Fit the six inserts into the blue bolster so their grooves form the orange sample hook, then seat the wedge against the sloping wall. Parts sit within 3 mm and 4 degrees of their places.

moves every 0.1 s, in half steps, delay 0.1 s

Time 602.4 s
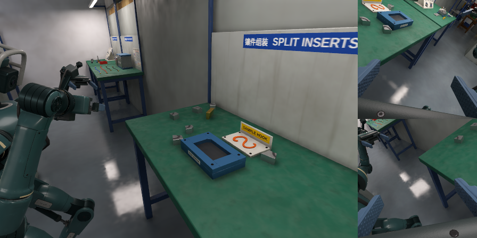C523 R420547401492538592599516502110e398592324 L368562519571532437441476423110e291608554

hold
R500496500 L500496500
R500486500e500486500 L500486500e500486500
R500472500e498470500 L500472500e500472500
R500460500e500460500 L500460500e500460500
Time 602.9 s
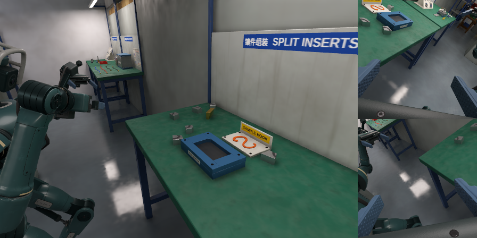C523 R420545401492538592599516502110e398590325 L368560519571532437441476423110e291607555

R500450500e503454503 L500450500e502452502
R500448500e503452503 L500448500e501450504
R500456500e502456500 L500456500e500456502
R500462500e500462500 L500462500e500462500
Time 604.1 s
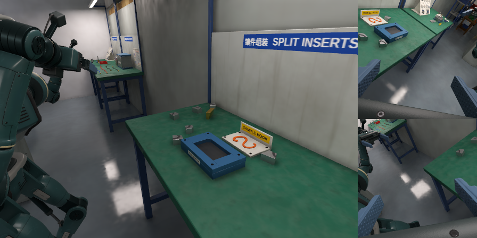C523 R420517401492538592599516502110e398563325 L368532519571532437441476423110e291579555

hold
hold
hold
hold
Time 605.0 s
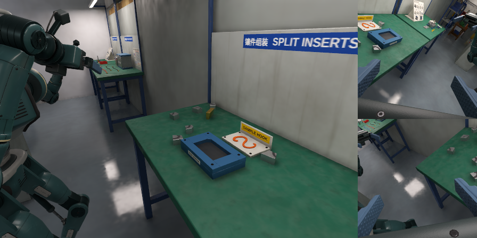C523 R428521403505547588598515487110e398557324 L374532517568518429435472430110e292583551

R587566515454552503500 L579534494464530478500
R585566512454554506500 L581532505483530486500
R582564509459552510500 L581526521509520498500
R578560509465550513500 L580520538531506509500
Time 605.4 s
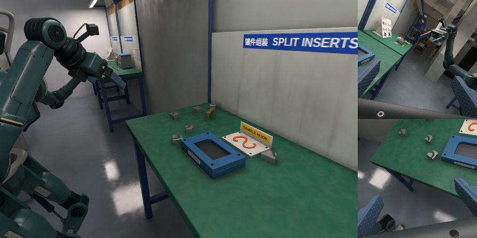C523 R444533406530571564587508451110e402551328 L389539516553492416418468452110e300586552

R567552510473544513500 L570512546539490517500
R559546511481538510500 L563506550539478519500
R557544510488538510500 L560504554539472521500e531436519
R563548513491540512500 L565502559536464524500e547468508
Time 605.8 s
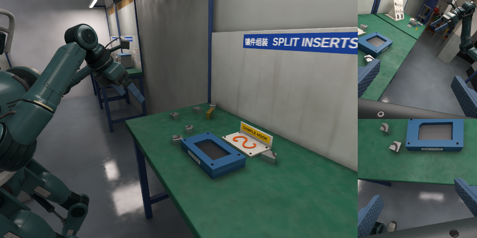C523 R460545408539585536565502424110e409547339 L405542525554519418423473442110e309566561

R568554517491542514500 L573502563533454528500e556474504
R562552515491540514500 L576502567533446529500
R553542511491536514500 L575502569530442531500
R539532508493528513500 L575500569528440531500
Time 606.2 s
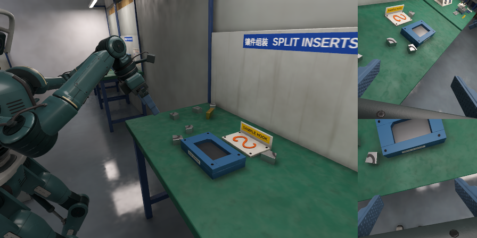C523 R475557412537592515536501407110e415546355 L423544539569553451455479413110e326558562

R527522508496520509500 L573500569524438530500
R514512503 L570500566522436529500
R502502500500502500500 L564498563521438527500
L552496552518450522500
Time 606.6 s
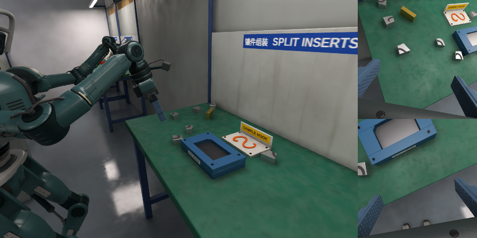C523 R480561413533594508524500403110e416545360 L438545551568573488495489401110e342552558

R500500500 L535496536513464515500
R500500502500500500500 L516496522507478508500
L504496509
L499498504
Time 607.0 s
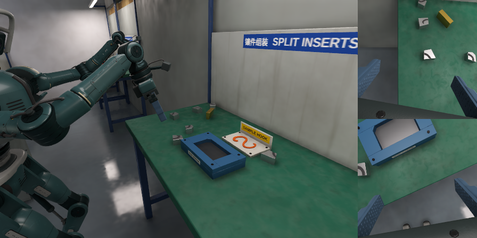C523 R480561413533594508524500403110e416545360 L446545558557581513522500403110e354545552

hold
hold
B504498501
B510494503
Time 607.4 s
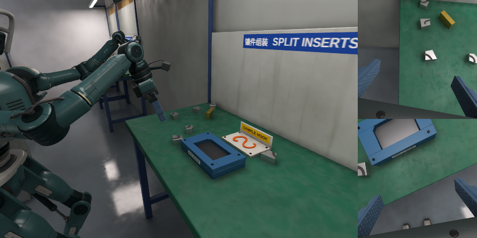C523 R480561413533594508524500403110e416545360 L446545559557581514523500403110e354545552

B518490506
B526486508
R502502498 B532482510
B538479512
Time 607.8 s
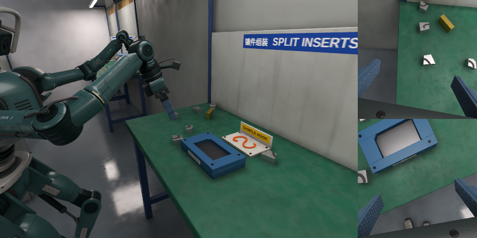C523 R490561413533594509526500403110e425545359 L454545559557581515525500403110e360545551

B544476514
B548473515
B552471517
B555470518
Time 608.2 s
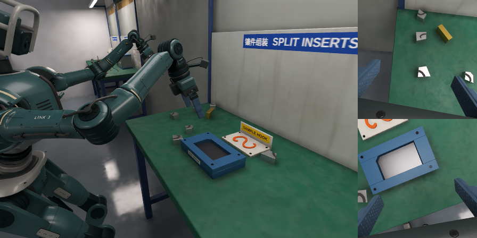C523 R513561415533594510530500405110e449545358 L470545559556581517530500405110e376545547

B558469518
B559468518
B560467519
B559467519
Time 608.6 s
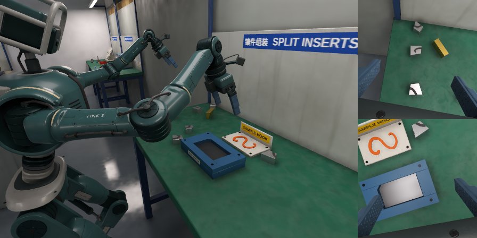C523 R542561419532594512536500407110e481545359 L491545560555581520535500406110e397545543

B558468519
B557469518
B554471517
B549473515
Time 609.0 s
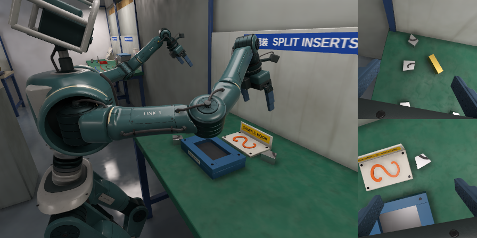C523 R575561426531594514542500409110e521545362 L514545563554581524541500409110e425545539

B544476514
B540478513
B533481511
B527485509
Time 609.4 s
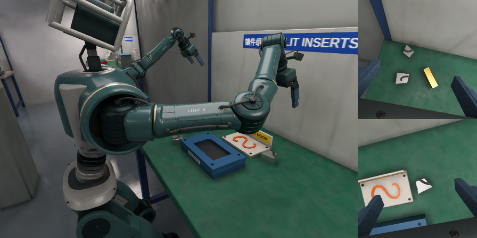C523 R592561430530594515545500411110e539545364 L527545565553581526544500410110e437545539

B520489506
B513493504
B506496502
hold
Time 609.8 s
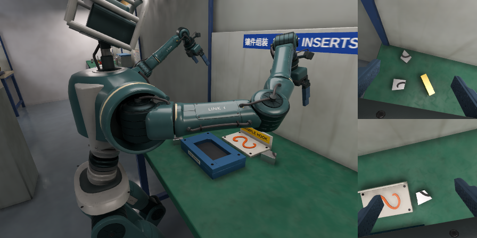C523 R601561433530594516547500411110e551545366 L533545567552581527546500411110e445545538

hold
hold
hold
hold
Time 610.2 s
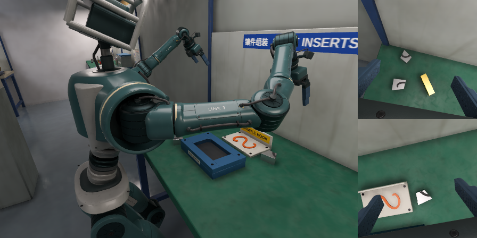C523 R601561433530594516546500411110e551545366 L533545567552581527546500411110e445545538

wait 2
E490513
E474534
E460552
E461551
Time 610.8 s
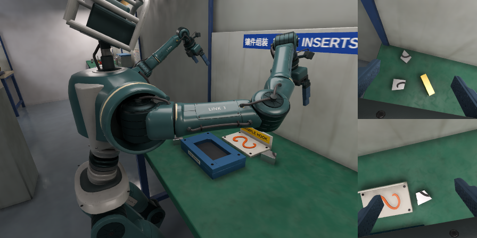C523 R601561433530594516546500411110e551545366 L533545567552581527546500411110e445545538

hold
hold
hold
hold
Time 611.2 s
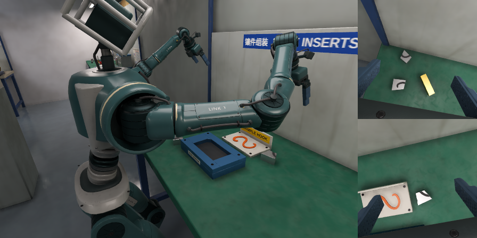C523 R601561433530594516546500411110e551545366 L533545567552581527546500411110e445545538

hold
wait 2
R489510474 L488516476497492503500
R478520446500502500500 L475534449495482509495
R470528423500504500500 L466546428492474512500
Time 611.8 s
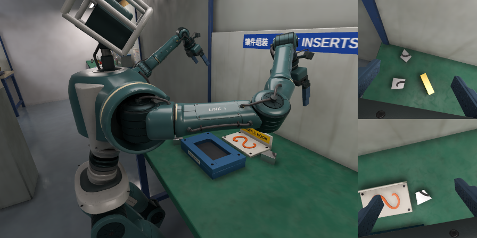C523 R599563429531594516546500411110e551548359 L531548563550582528550499413109e443547539

R464532415 L461552418488470513496
R459536409498504499500 L458558413485468515500e484508504
R460536406 L457558411482470514497e482490505
R460536406496504501500 L457558409478472511500e475482508
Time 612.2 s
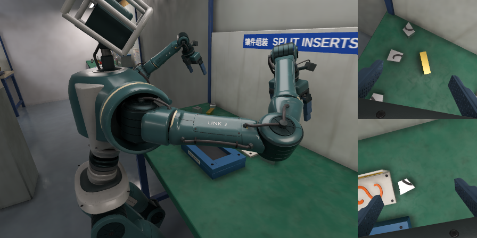C523 R592569412532594515544499410110e549553343 L524557547536588531566499425101e441550539

R460536406491506502500 L460558408476474506497e473482507
R460534408491506502500 L462556408475474499500e476500504
R462534406493506502500 L462556408476474495497
R461536404493506502500 L462558406477474493500
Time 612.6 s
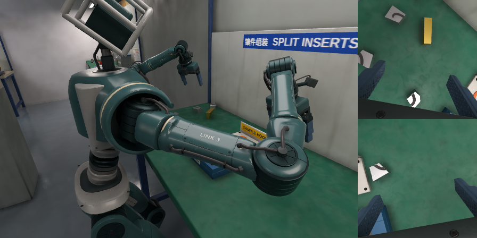C523 R582578389533594508540494409110e536556318 L513571525527594521582490443092e434549541

R462534408 L463552409479474494496
R460534408499502502500 L462556408482470497500
R460532412503502503500 L463554409485468500497
R466530422508502502500 L461556410486468506500
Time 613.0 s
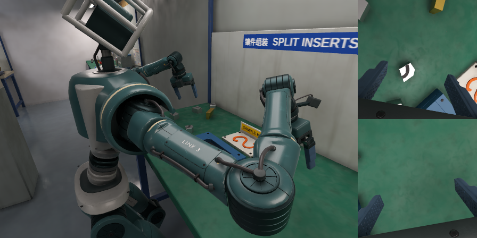C523 R575585371532595506538493408110e523552303 L506582507527595515590481461088e433553541

R471526434510500501500 L460560412486468513497e538516492
R478518452508498500500 L462566421485466517500e541518487
R485512467506498500500 L463574425484464518497
R492508483 L468578437484468518500
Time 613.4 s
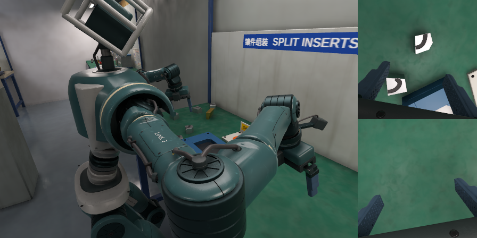C523 R568590355532594512538499407110e501538291 L496597486514599509599487491079e443561538

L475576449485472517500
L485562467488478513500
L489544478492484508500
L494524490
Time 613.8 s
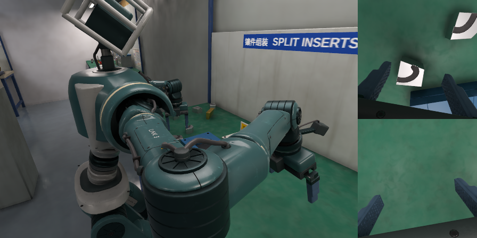C523 R567591354532594513538500408110e500537290 L491611476502600502600498510079e445568535

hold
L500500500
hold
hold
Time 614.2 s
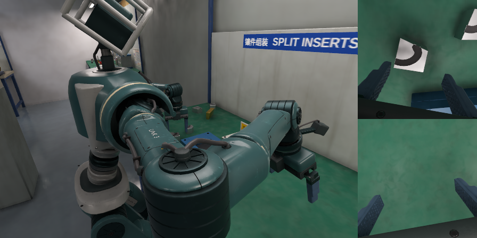C523 R568591354532594513538500408110e500537290 L491614475500600500599500513079e445570535

L486500519
L473502536499500502492
L473514536
L482526526500500500485
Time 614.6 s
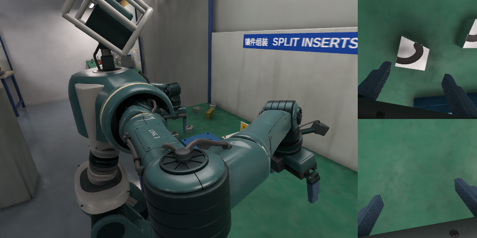C523 R568591354532594513538500408110e500537290 L488614479500600500599500513078e439569537

L492532514
L497530503
L500520500
L500506500
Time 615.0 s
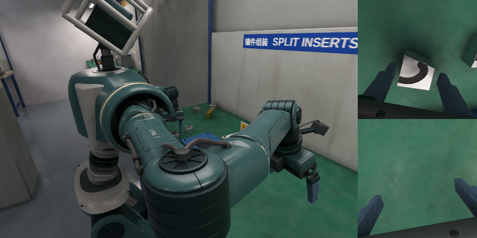C523 R568591354532594513538500408110e500537290 L485620483500600500599500513063e433570537

L500500500
L500500500500500500460
L500500500500500500460
L500500500500500500460
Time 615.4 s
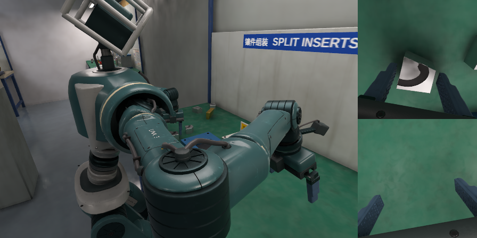C523 R568591354532594513538500408110e500537290 L485621483500600500599500513057e433570537

L500500500500500500460
L500500500500500500490
L500500500500500500490
L500500500500500500490
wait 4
L502474499500502500500
L503448497500510500500
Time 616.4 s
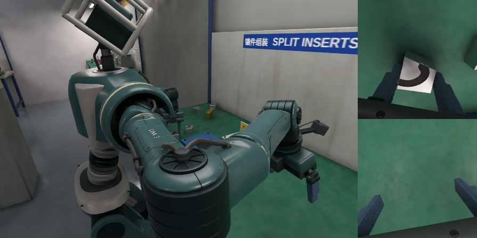C523 R568591354532594513538500408110e500537290 L485621482499600500599501513048e434570537

L505434495501526496500
L510432493502544494500
L523434492505558491500e529466502
L538438490508568488500e535470500
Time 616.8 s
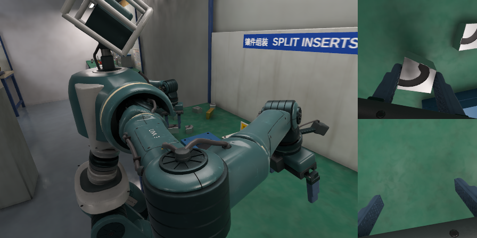C523 R567591354532594513538500408110e500537290 L487607481503600501599497487048e438563538

L559458490510572486500e543478494
R500500500 L577480493513572483500
L589492494514572481500
L591496493516572482500
